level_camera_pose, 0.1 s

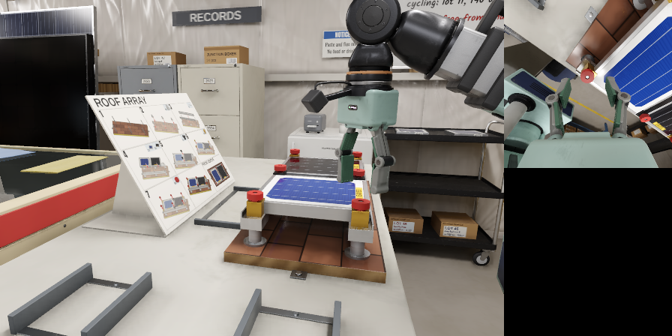R 167 136 520, 0 100 0, -45 0 89, 60. Base. Camera 1157, 0 22 98, 100 0 0
R542534380500600500455500589060 B500500500

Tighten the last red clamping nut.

R542528380500600500455500589060
